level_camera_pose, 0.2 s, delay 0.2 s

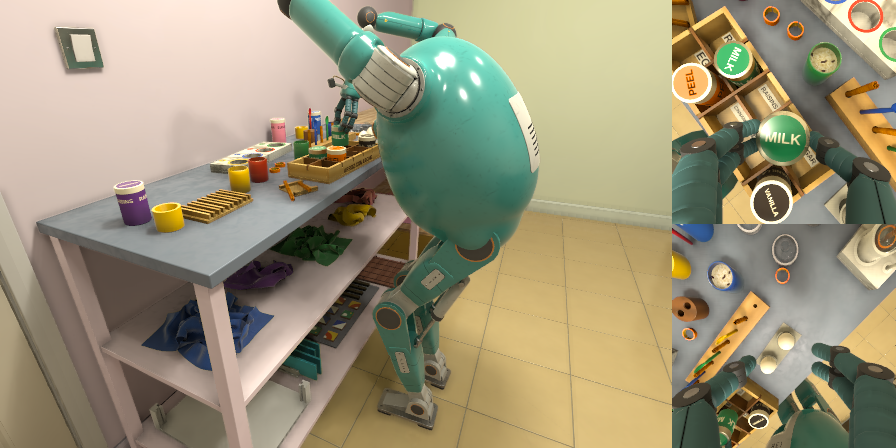R 116 123 1517, 1 100 1, 97 -1 24, 60, tips 0 -39 145, 12 38 146, -12 38 147. L 9 215 1233, -31 94 -12, -36 0 93, 48, tips 0 33 145, 12 -32 147, -12 -33 147. Base. Camera 1167, -1 41 91, 100 3 0
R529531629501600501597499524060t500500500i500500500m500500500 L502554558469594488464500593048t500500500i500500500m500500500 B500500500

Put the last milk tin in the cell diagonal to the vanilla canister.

Rm500501500 L502562558470594487464501593034t500483496i500513498m500514497
